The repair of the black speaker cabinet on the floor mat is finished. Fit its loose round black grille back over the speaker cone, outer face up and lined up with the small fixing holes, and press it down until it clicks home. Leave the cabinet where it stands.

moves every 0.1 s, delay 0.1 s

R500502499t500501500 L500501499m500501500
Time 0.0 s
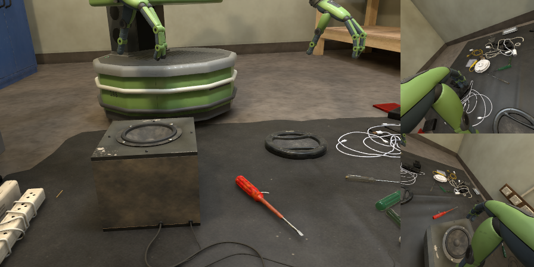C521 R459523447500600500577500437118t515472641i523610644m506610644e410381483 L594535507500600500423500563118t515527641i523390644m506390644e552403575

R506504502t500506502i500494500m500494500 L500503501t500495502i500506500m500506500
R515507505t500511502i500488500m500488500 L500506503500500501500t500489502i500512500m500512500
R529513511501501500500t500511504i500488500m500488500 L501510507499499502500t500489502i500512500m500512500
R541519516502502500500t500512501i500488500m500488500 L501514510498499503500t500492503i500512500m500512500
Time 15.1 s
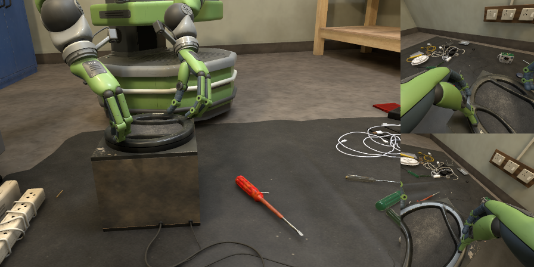C521 R450558412506599513559507420026t517522647i522560641m506565642e395432475 L481558444466590472421489561053t514494646i522423644m506428643e503467560

R500470501t498478497i501520502m500515501 L504468503t501503499i500488499m500492499
R501457499t500490498i501509500m500506500 L508456505t500498500i501504500m500509498
R501452499t500498499i500501500m500501500 L513452509i501509500m500513498
R502452499 L517452513i501509501m500509499
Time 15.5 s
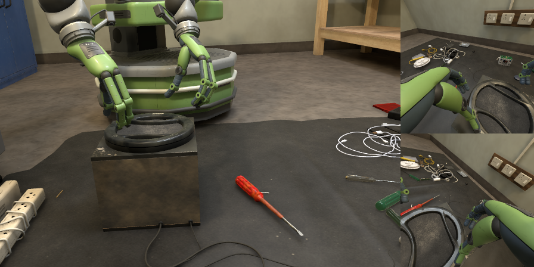C521 R450548413506599513559507420068t515499645i523583644m506582644e395424477 L483547445466590473422489561071t515499645i523413644m506413645e508456558

R503453499m500499500 L520453516
R504456499 L523455519i500502500
R503461498 L523461518
R503470498 L520470516e520458512
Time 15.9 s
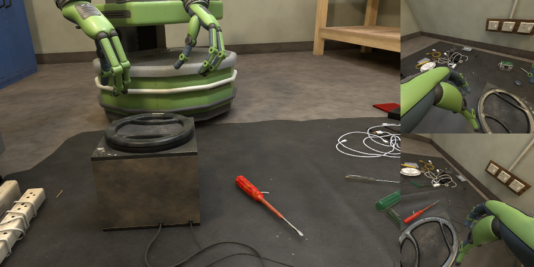C521 R451531412506599513559507420064t515502645i523581644m506581644e395411481 L489531451466590472422489561064t515498645i523419644m506419644e519436560

R502481499 L514481511e512471509
R501491499 L507491506e506483506
L503497502
L501501500
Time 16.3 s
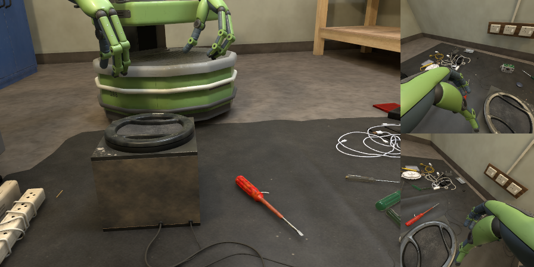C521 R452524412506599514559508420064t515502645i523581644m506581644e396405484 L494524455466590473422488561064t515498645i523420644m506419644e524425563

hold
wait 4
R500503499
hold
hold
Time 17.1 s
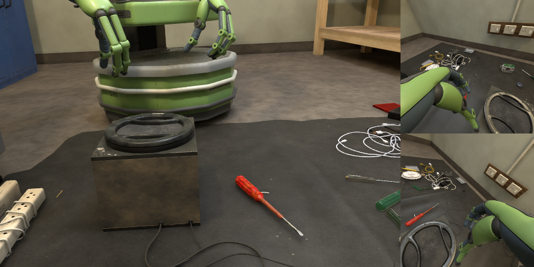C521 R452524412506599514559508420064t515502645i523581644m506581644e395405484 L494523455465590473422488561064t515498645i523420644m506419644e524425564

hold
hold
hold
hold
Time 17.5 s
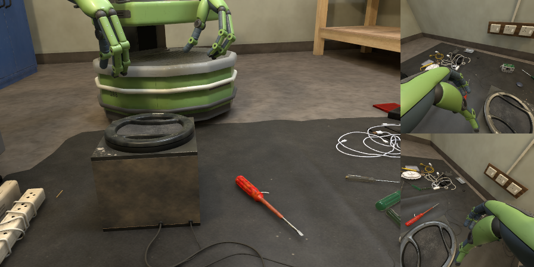C521 R452524412506599514559508420064t515502645i523581644m506581644e395406484 L494524455465590473422488561064t515498645i523420644m506419644e524425564

hold
hold
hold
hold
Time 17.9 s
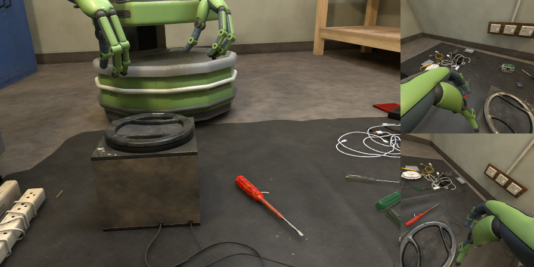C521 R452524412506599514559508420064t515502645i523581644m506581644e395406484 L494524455465590473422488561064t515498645i523420644m506419644e524425564

done
